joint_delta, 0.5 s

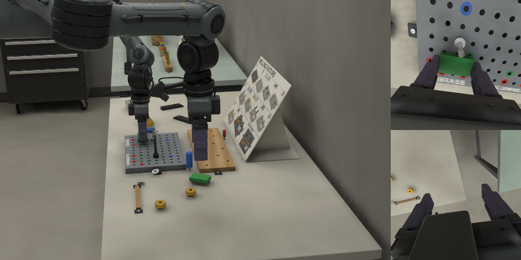R joints 75 67 -86 114 -84 -9 136, 401 -355 307, 0 0 -100, 0 -100 0, 94. L joints 21 71 -78 104 -38 -29 -70, 229 398 51, 0 0 -100, 8 -100 0, 59. Torso joints 675. Base. Camera 349 -1533 793, 3 93 -35, 100 -4 -2

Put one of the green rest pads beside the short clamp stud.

L498493499488506502494490 B500500500
